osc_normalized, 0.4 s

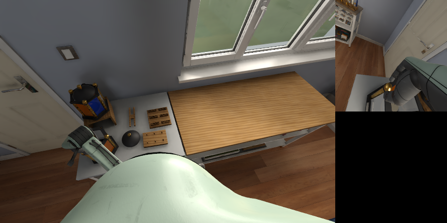R 430 406 930, 0 0 -100, 46 89 0, 20, tips 19 29 149, 20 83 150, 8 53 88, -13 48 80. Base. Camera 101 -13 1667, 56 -10 -82, -18 -98 0

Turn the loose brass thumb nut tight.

[0.000, 0.001, 0.030, 0.000, 0.000, 0.000, 0.61, 0.000, 0.000, 0.000, 0.000, 0.000, 0.000, 0.000, 0.000, 0.000, 0.000, 0.000, 0.000, 0.000, 0.000, 0.000]
